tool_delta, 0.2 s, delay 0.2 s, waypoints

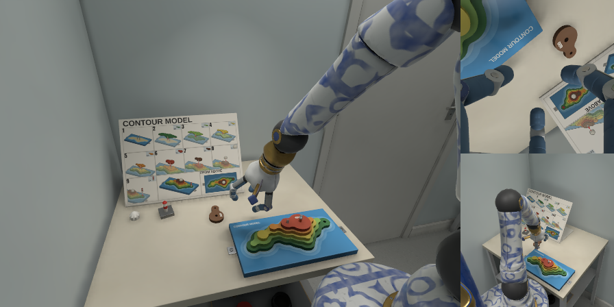R 53 415 528, -29 90 32, -57 -43 70, 56, tips 0 -36 147, 31 18 147, -31 18 147. Base. Camera 529, 0 46 89, 100 -1 0

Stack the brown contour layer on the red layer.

R537539550486507549501t500500500i500500500m500500500 B500500500
